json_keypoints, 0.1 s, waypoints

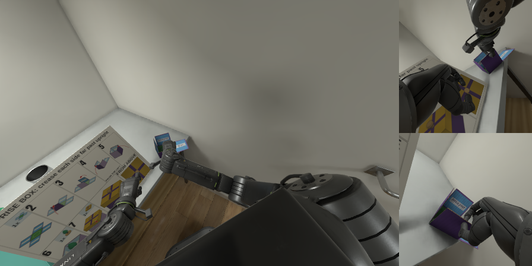R 556 -57 68, 33 -5 -94, 92 -20 33, 0, tips 15 32 91, 17 42 92, 6 38 53, -8 36 47, -18 35 43. L 424 100 98, 45 -12 -88, -85 23 -47, 12, tips 14 -22 91, 14 -57 92, 5 -36 62, -8 -34 55, -18 -33 50. Base. Head -26 49. Camera 123 -33 666, 59 -29 -75, -44 -90 0
{"right": {"points": [516.0, -51.5, 180.9, 546.3, -55.0, 64.4, 564.8, -58.9, 71.1], "thumb": [14.8, 32.2, 90.6], "index": [16.8, 41.9, 91.8], "middle": [5.7, 38.0, 53.0], "ring": [-8.3, 35.6, 46.9], "little": [-18.4, 35.2, 42.7]}, "left": {"points": [369.7, 114.4, 204.3, 410.4, 103.7, 90.8, 437.7, 96.3, 105.8], "thumb": [13.8, -21.9, 90.5], "index": [14.2, -57.1, 91.8], "middle": [4.8, -36.1, 61.8], "ring": [-8.4, -34.2, 55.3], "little": [-18.1, -33.0, 49.8]}, "base": [0.0, 0.0, 0.000], "head": [-0.451, 0.849]}

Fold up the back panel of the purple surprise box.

{"right": {"points": [515.3, -51.4, 180.5, 545.9, -54.9, 64.1, 564.4, -58.6, 70.8], "thumb": [14.6, 30.8, 90.6], "index": [15.9, 44.0, 92.7], "middle": [5.8, 38.0, 52.9], "ring": [-8.4, 35.7, 46.6], "little": [-18.1, 35.3, 42.8]}, "left": {"points": [369.7, 114.7, 204.8, 410.2, 103.9, 91.2, 437.9, 96.5, 106.4], "index": [14.1, -57.0, 91.7], "middle": [4.8, -36.2, 62.0], "ring": [-8.4, -34.3, 55.4], "little": [-18.0, -33.1, 49.4]}, "base": [0.0, 0.1, 0.000], "head": [-0.433, 0.843]}
